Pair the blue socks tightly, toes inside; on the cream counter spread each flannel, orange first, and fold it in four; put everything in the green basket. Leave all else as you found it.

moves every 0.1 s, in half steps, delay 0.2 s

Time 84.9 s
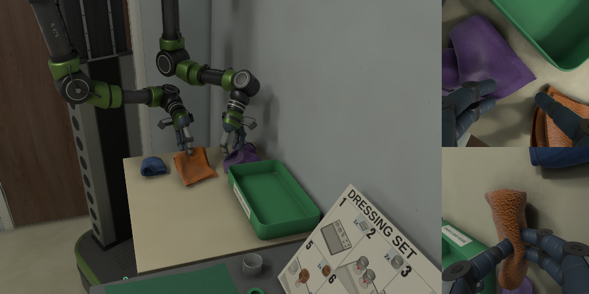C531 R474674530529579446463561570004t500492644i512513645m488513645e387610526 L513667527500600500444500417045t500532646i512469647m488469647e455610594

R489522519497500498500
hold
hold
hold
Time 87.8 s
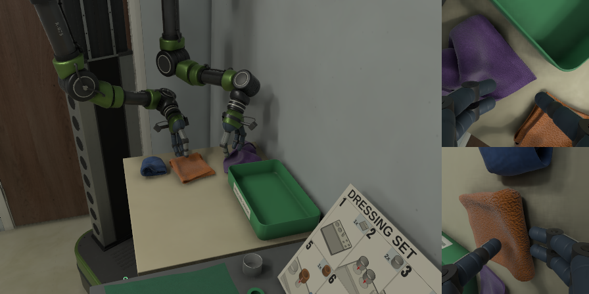C531 R468678537524585454460552575032t500475646i512524647m488524647e383610523 L513667527500600500444500417045t500532646i512469647m488469647e455610594

R470444463544500520500
hold
hold
hold
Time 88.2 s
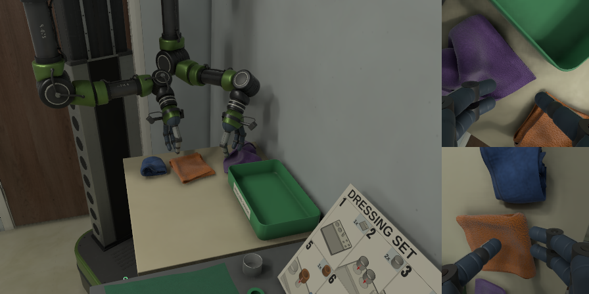C531 R462668530508598484454518587032t500475646i512524647m488524647e372610516 L513667526500600500444500417045t500532646i512469647m488469647e455610594

hold
hold
R497498501500500500500
L497514501500502500500t500498500i500502500m500502500
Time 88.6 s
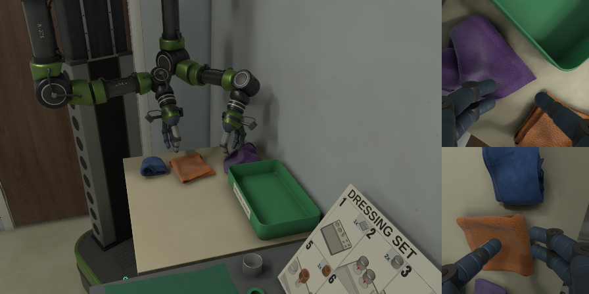C531 R462667530508598485454517587032t500475646i512524647m488524647e372610516 L513667527500600500444500417045t500532646i512469647m488469647e455610594

R497498501 L499542502500506500500t500494499i500505499m500504499
L499568504500510500500t500497500i500502500m500502500
L499582504500512500500t500494498i500505499m500505499
L498574503500512500500t500501500i500499500m500500501
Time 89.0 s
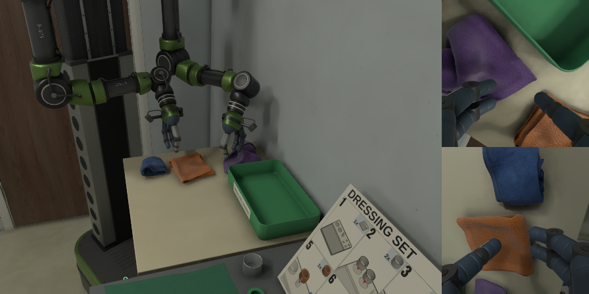C531 R461667530508598485454517587032t500475646i512524647m488524647e372610516 L513671527500600500442500418040t500529645i512472647m488472646e456610594

L499560502
L500538500i500498500
hold
L496508502m500499500
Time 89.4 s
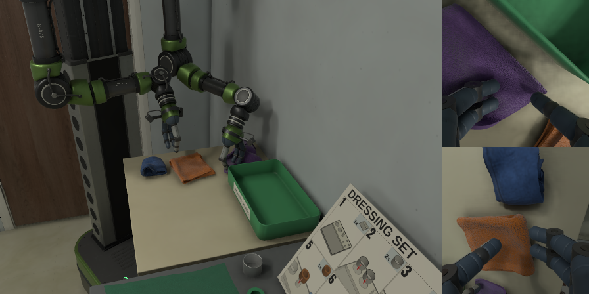C531 R462667530508598485454517587032t500475646i512524647m488524647e372610516 L513684527499600500437500422039t500528645i512472646m488472647e458610592

Lt500501501i500499501
hold
Lt500502501
R500500500 Lt500496501i500504501m500504501
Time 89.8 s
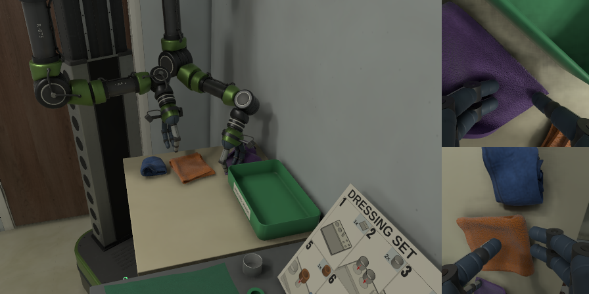C531 R461667530508598485454517587032t500475646i512524647m488524647e372610516 L514684527500600500437500422039t500528645i512472646m488473646e458610592

L498508503t500495500
L499508504
L500510507t500494500i500505500m500505500
L500510507t500495500i500505500m500505500
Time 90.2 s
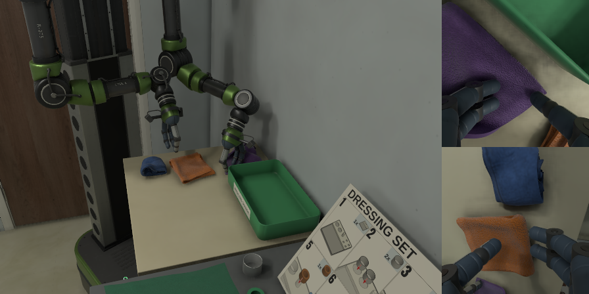C531 R461667530508598485454517587032t500475646i512524647m488524647e372610516 L514684527500600500437500422033t500525645i512475647m488475647e458610592

L500508507t500495500i500505500m500505500
L500508507t500495500i500505500m500505500
L500508507t500495500i500505500m500505500
L500508507t500496500i500504500m500504500
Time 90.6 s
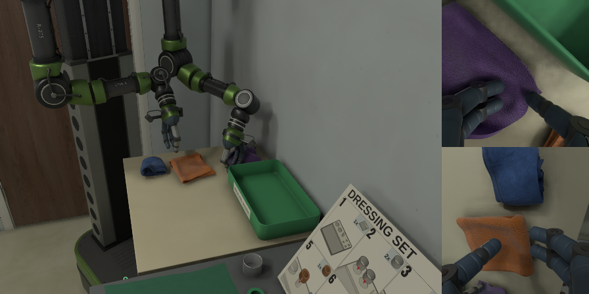C531 R461667530508598485454517587032t500475646i512524647m488524647e372610516 L514684528500600500437500422022t500519645i512480646m488480646e458610592

L500508507t500496500i500504500m500504500
Lt500496500i500504500m500504500
L500508507
Lt500496501i500503501m500503501
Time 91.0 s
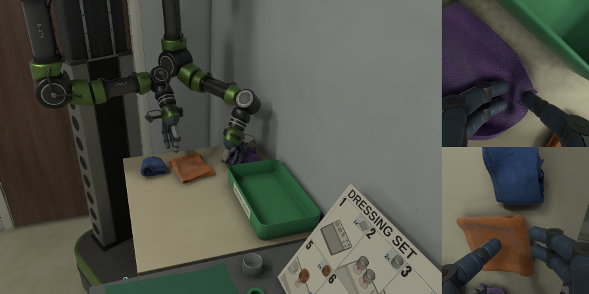C531 R461667530508598485454517587032t500475646i512524647m488524647e372610516 L515684528500600500437500422013t500514645i512485646m488484646e458610592

L500508507i500503501m500503501
L500508507t500496501i500503501m500503501
L500508507t500495500i500504500m500504500
Lt500495500i500505500m500504500
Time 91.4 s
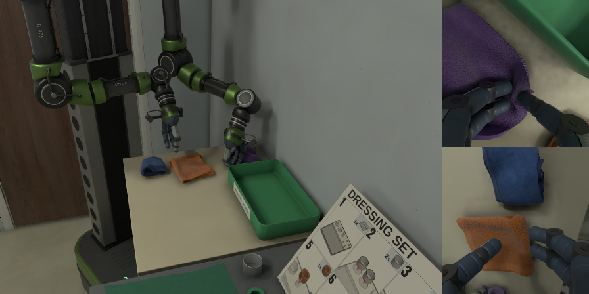C531 R461667530508598485454517587032t500475646i512524647m488524647e372610516 L515684529500600500437500422005t500510645i512488646m488488646e458610592

Lt500499500m500504500
Lt500501500i500505500m500504500
Li500505500m500505500
L498510503i500503500m500505500
Li500500499m500505500
R498496492511516495500 L496498502500500500500m500506500
R497492479529542486500 L496476499498500499500t500494498i500505498m500504498
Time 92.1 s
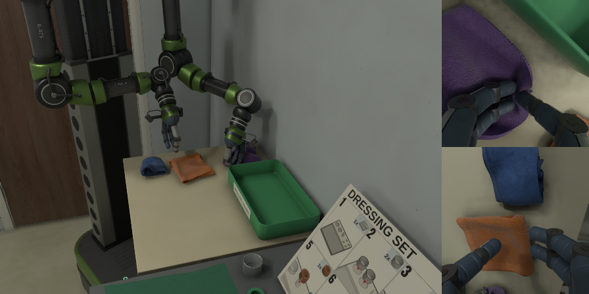C531 R461667530508598485454517587032t500475646i512524647m488524647e372610516 L516684530500600500437500422000t500510646i512492647m488493647e458610592

R495488468546568478500 L494456498495500497500t500485493i500512496m500510495
R494484462555582472500 L495438497t500477487i500519492m500516490
R492482463555588472500 L492432497496500495500t500476486i500519491m500518490
R490482462552590473500 L495430497496500495500
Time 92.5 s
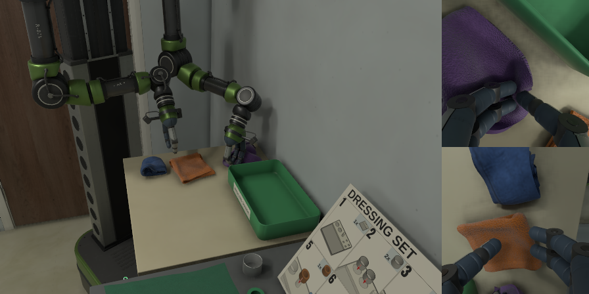C531 R461666527514599500479503598032t500475646i512524647m488524647e368610515 L516680529501600499437499422000t500509645i512493646m488494647e456610594

R492482463552592477500 L494430498495500494500
R492482463551592479500 L498430496493500495500
R492482463550592481500 L498432496495500497500
R490482464548592482500 L496432495495500497500
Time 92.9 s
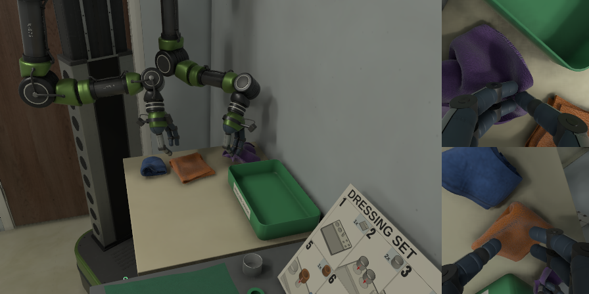C531 R461663521535592518531470591032t500475646i512524647m488524647e360609516 L515668529504600496437499422000t500508645i512494646m488494646e454610595

R490482464549594485500 L495430497495502497500
R492482463551594486500 L494430498495502497500
R492482463551594489500 L494430498495502497500
R492482463552594492500 L495430497495500497500
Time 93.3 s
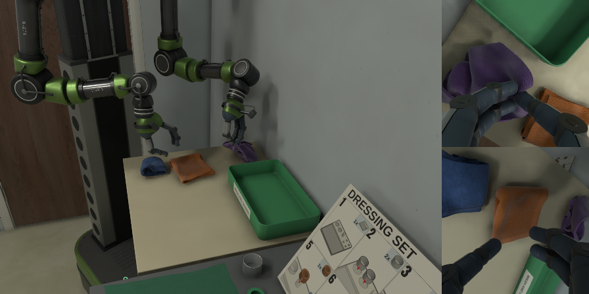C531 R460659514555581519567444549032t500475646i512524647m488524647e354608520 L515656528506600493437498423000t500508645i512494646m488495646e453610596

R492480463552594494500 L496430495495500494500
R492480463554592496500 L496428495495500494500
R494478462556592497500 L496430495495500497500
R493478461557592498500 L495432494494500498500
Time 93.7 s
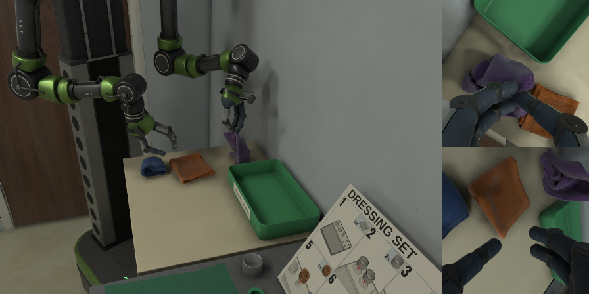C531 R459656507567574508574434487032t500475646i512524647m488524647e352607526 L514644527509599489436498423000t500508645i512494646m488495646e453610596

R494476459559590499500 L492434490494502498500
R495476458560588500500 L490434486
R496472456562588501500 L489436480496502499500
R497470452565586501500 L488440475494500501500
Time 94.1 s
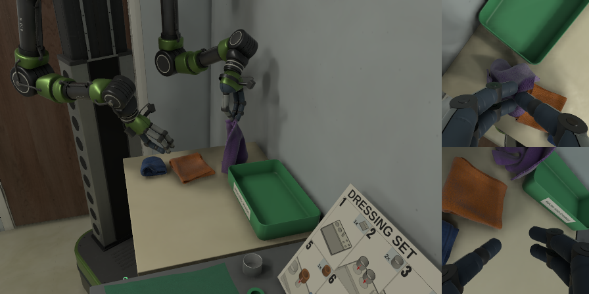C531 R458652500569573496550448431032t500475646i512524647m488524647e353607531 L513632525511598486436496423000t500508645i512494646m488495646e455610594

R496466449568584500500 L485444468495502504500
R494464445569582499500 L482446463494502505500
R493460442572580498500 L479448459495502507500
R495458441572578498500 L477450455494502508500
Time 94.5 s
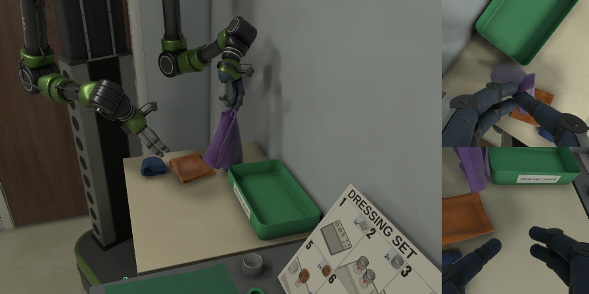C531 R458647491564576491506483402032t500475646i512524647m488524647e357607534 L511621520510598483435493424000t500508645i512494646m488495646e460610590

R494454438575574496500 L477452453494502508500
R493452435581570495500 L474454449493502510500
R489452434585566493500 L473456448493502510500
R487450433587560489500 L474460446496502509500
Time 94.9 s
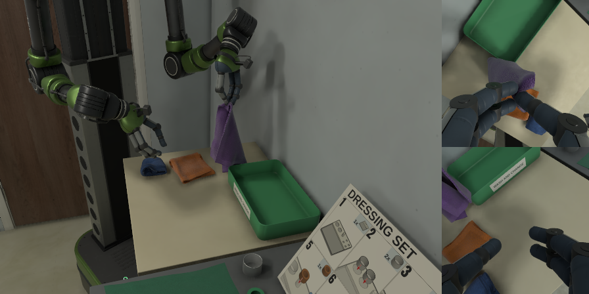C531 R457639481561579496461526412032t500475646i512524647m488524647e364608535 L508613512505598480435488425000t500508645i512494646m488495646e466610585

R486452435587556489500 L471466446497504508500
R486452435588550488500 L474470446500502507500
R488458446571538488500 L471480444501502506500
R492470463543518490500 L470490438504502505500
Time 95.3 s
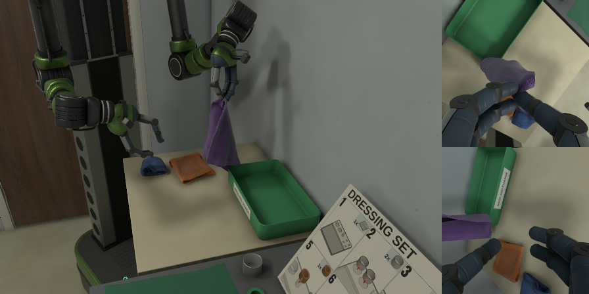C531 R455631469567573513438565456032t500475646i512524647m488524647e370609531 L503606503500598478434483426000t500508645i512494646m488495646e470608578

R496484481516504494500 L467506434511502502500
R497492493 L469518433514502500500
L467528434518502498500
L467536434519502496500
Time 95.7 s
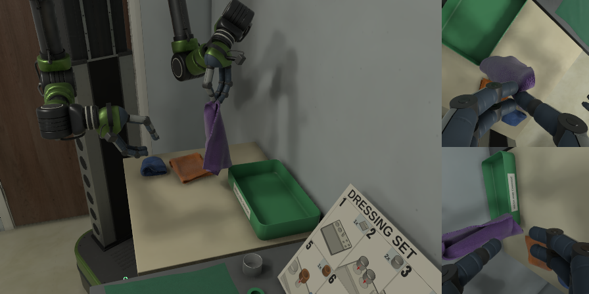C531 R454626463573564523438577481032t500475646i512524647m488524647e373610527 L498606491497598482434485426000t500508645i512494646m488495646e473606569

L466540436519502496500
L469542435519502496500
L474534449515502496500
L484520470
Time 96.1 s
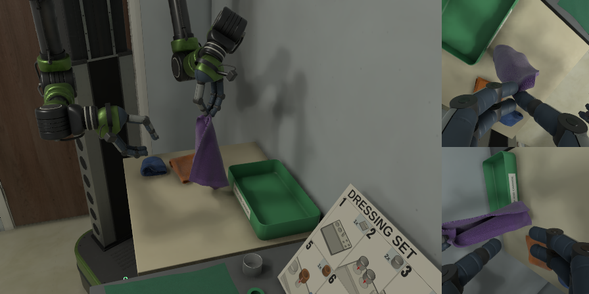C531 R454626463573564523439577481032t500475646i512524647m488524647e373610527 L493612480498600495433495426000t500508645i512494646m488495646e473603560

hold
hold
hold
hold
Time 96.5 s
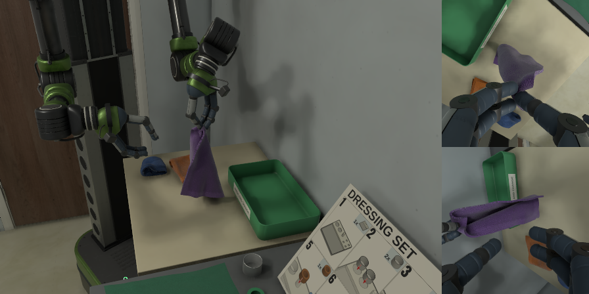C531 R454626462573564523439577481032t500475646i512524647m488524647e373610527 L490616474500600500432500426000t500508645i512494646m488495646e472602557

hold
hold
R501500503
R502500504 L501498503
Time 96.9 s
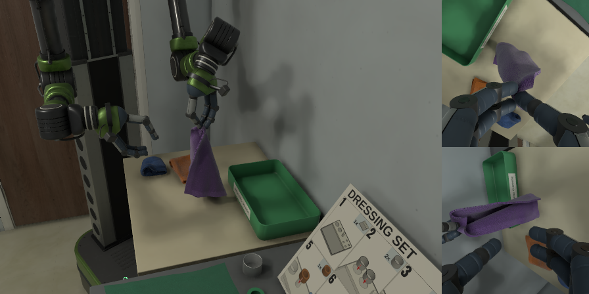C531 R454626463573564523439577481032t500475646i512524647m488524647e373610527 L490616475500600500432500426000t500508645i512494646m488495646e472602557

hold
hold
hold
hold
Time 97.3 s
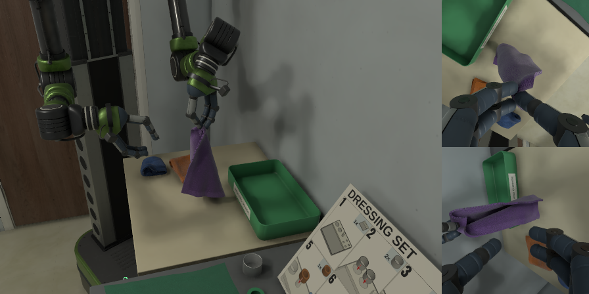C531 R454626463573564523439577481032t500475646i512524647m488524647e373610527 L490616475500600500432500426000t500508645i512494646m488495646e472602557

hold
hold
hold
hold
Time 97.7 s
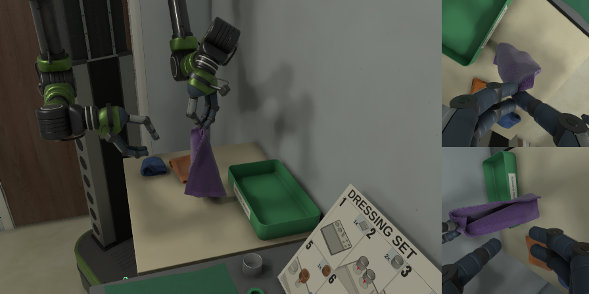C531 R454626463573564523439577481032t500475646i512524647m488524647e373610527 L490616474500600500432500426000t500508645i512494646m488495646e472602557

hold
hold
hold
hold
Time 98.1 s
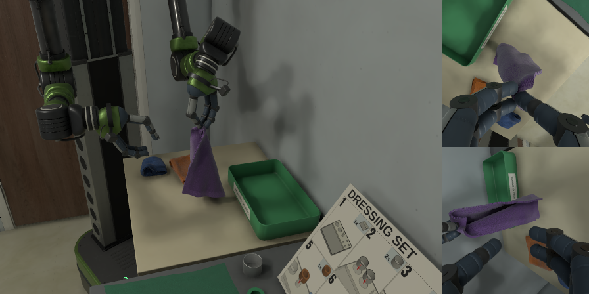C531 R454626463573564523439577481032t500475646i512524647m488524647e373610527 L490616475500600500432500426000t500508645i512494646m488495646e472602557

hold
hold
hold
hold
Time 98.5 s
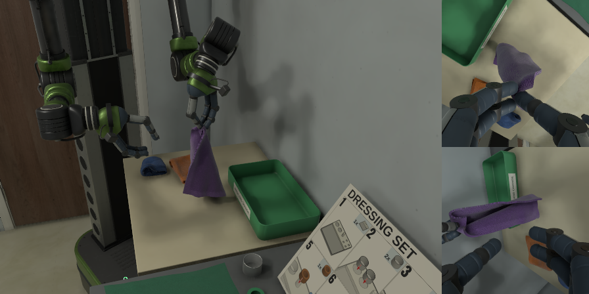C531 R454626463573564523439577481032t500475646i512524647m488524647e373610527 L490616474500600500432500426000t500508645i512494646m488495646e472602557

hold
R509524501527516499500t500501500i500499500
R518548498553530500500t500504499i500497499m500497499
R526568498575542500500t500501500i500499500m500499500
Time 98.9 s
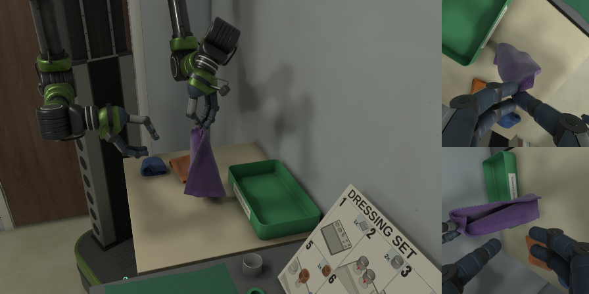C531 R455627463573564524438577484032t500475646i512524647m488524647e372610527 L490616475500600500432500426000t500508645i512494646m488495646e472602557

R526572498579546501500
R526574501579548501500
R527574499579548501500
R527574499579548501500
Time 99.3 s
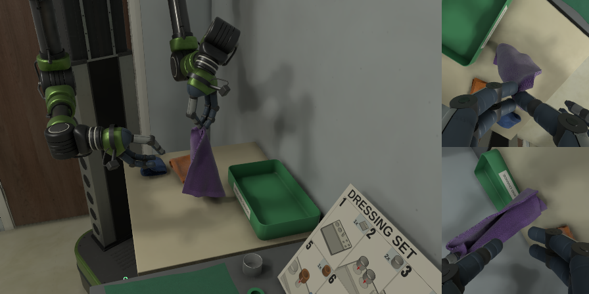C531 R460639462580551531441572536030t500476646i512523647m488523646e371609530 L490616474500600500432500426000t500508645i512494646m488495646e472602557

R527572499579548501500
R526572501579548501500
R526572501578546500500
R526574501579546501500
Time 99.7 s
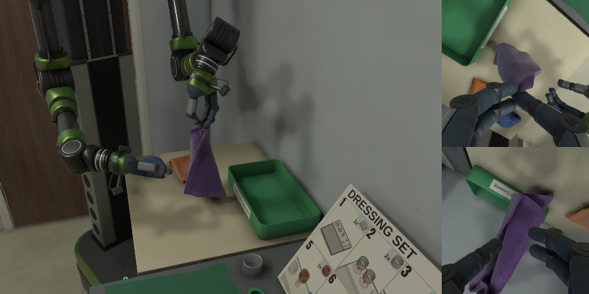C531 R465651462589536528457543579030t500476646i512523647m488523646e369609531 L490616475500600500432500426000t500508645i512494646m488495646e472602557

R524568500574544502500
R517548500552532502500
hold
R502506501
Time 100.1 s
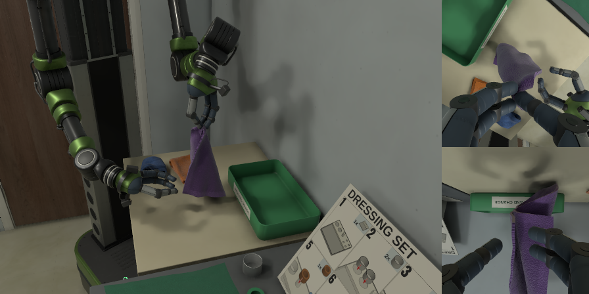C531 R469663461595526519480503598030t500476646i512523647m488523646e367609530 L490616475500600500432500426000t500508645i512494646m488495646e473602557

hold
hold
hold
hold
hold
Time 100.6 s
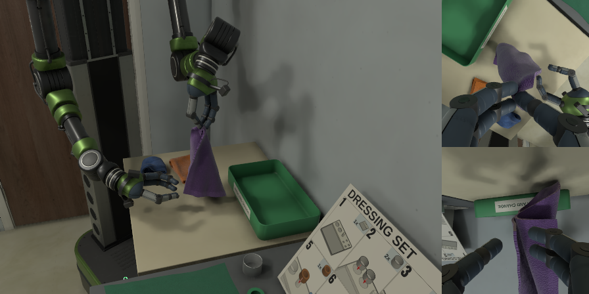C531 R470664461595526517482500598030t500476646i512523647m488523646e367609530 L490616475500600500432500426000t500508645i512494646m488495646e473602557

R515498496
R532496493
R544494492
R547492498
R547492503
R543492508
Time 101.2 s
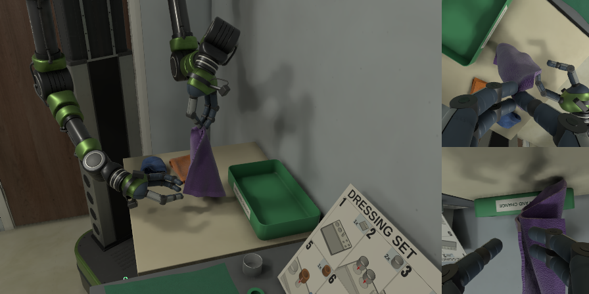C531 R475663460595526517482500598030t500476646i512523647m488523646e369610526 L490616475500600500432500426000t500508645i512494646m488495646e473602557

R530492506
hold
hold
hold
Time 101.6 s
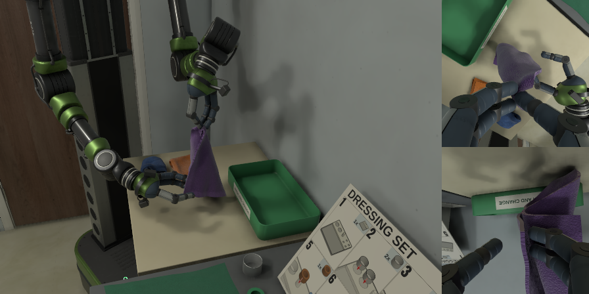C531 R482662461595526517482500598030t500476646i512523647m488523646e371610523 L490616475500600500432500426000t500508645i512494646m488495646e472602557

hold
hold
hold
hold
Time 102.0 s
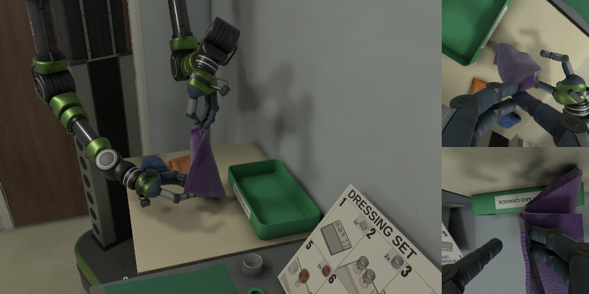C531 R482662460595526517482500598030t500476646i512523647m488523646e371610523 L490616475500600500432500426000t500508645i512494646m488495646e472602557

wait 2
Rt500505500i500495500m500495500
hold
Rt500505500i500495500
Rt500505500i500495500m500495500
Rt500505500i500495500m500495500
Rt500505500i500495500m500495500
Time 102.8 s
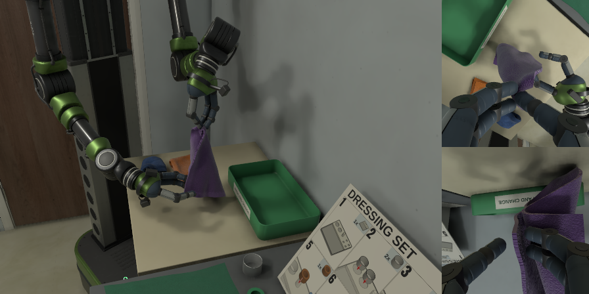C531 R482662460595526517482500598019t500482646i512518647m488518646e371610523 L490616475500600500432500426000t500508645i512494646m488495646e472602557

Rt500505500i500495500m500495500
Rt500505500i500495500m500495500
Rt500505500i500495500m500495500
Rt500505500i500495500m500495500
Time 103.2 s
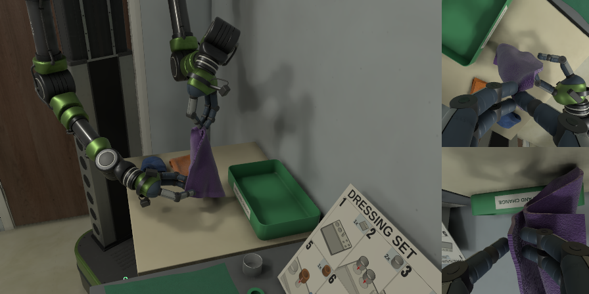C531 R482662460595526517482500598008t500488646i512512647m488513647e371610523 L490616475500600500432500426000t500508645i512494646m488495646e472602557

Rt500505500i500495500m500495500
Rt500505500i500494500m500495500
Rt500506500i500494500m500495500
Rt500507499i500493499m500494499
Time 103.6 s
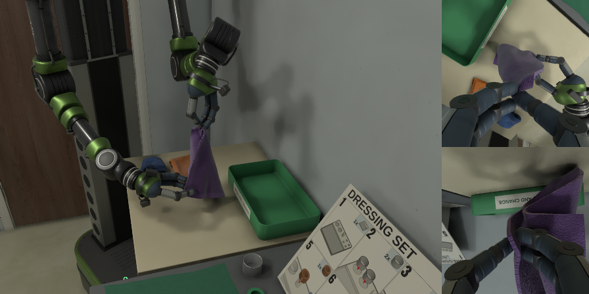C531 R482662461595526517482500598000t500492646i512508647m488508647e371610523 L490616475500600500432500426000t500508645i512494646m488495646e472602557

Rt500502499i500492499m500493499
Rt500506497i500494497m500495498
Rt500516492i500487494m500488495
Rt500526486i500481489m500482490
Rt500529483i500477488m500479489
Ri500478488
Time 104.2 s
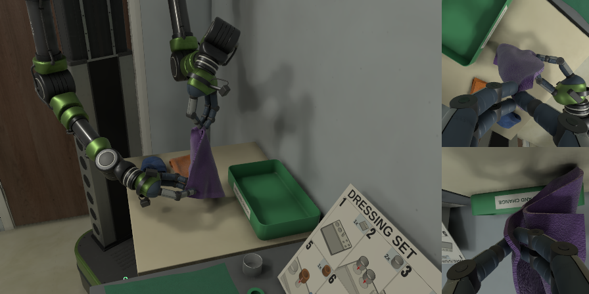C531 R482662461595526517482500598000t500493647i512506648m488506648e371610523 L490616475500600500432500426000t500508645i512494646m488495646e472602557

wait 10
R516480494482480505500 L507500507
R532464485467460509500 L515502513
R546448478452442513500 L522504517
R549448478447436517500 L524506519
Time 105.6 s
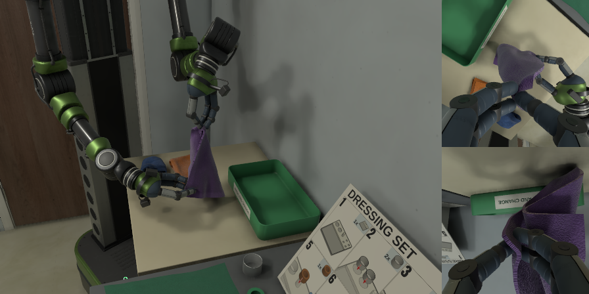C531 R483660460594528521477505597000t500494646i512506648m488506647e373610521 L491616475500600500432500426000t500508645i512494646m488495646e473602557

R549446478444432518500 L525506520
R549444478444432518500m500480489 L525504520
R550442481444432518500 L524504521
R551440482444432518500 L523504520
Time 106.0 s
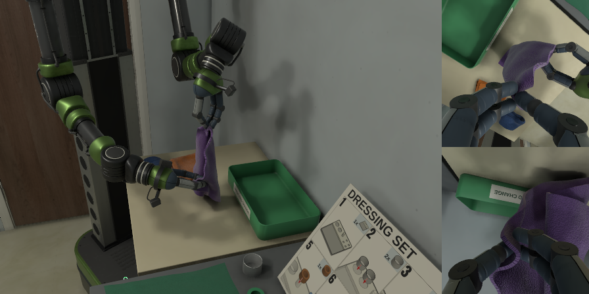C531 R492652457578546543441529576000t500494646i512505647m488505647e385609508 L495617478500600500432500426000t500508645i512494646m488495646e474603559

R551440482444432518500 L523504520
R553442483445432516500 L525504520
R553442483444432515500t500526484 L525504520
R555442484444430515500 L524504519
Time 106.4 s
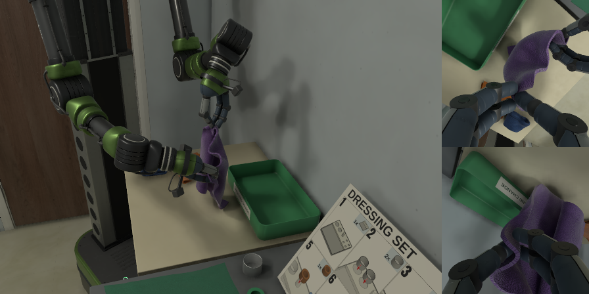C531 R500643453552569550415540534000t500494646i512505647m488505647e399604493 L499618481500600500433500426000t500508645i512494646m488495646e475603561

R552440484444432515500 L524504519
R552440484444432518500 L524504519
R551440486444432518500 L525504520
R552442487444432518500 L524504521
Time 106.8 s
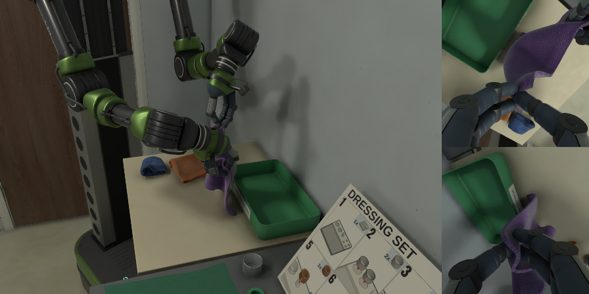C531 R509634450526588539408535483000t500495646i512505647m488505647e416594482 L504619484500600500432500426000t500508645i512494646m488495646e476603563

R551442489445432516500 L523504520
R548444489445434516500 L523504520
R536456493459450511500 L517502514
hold
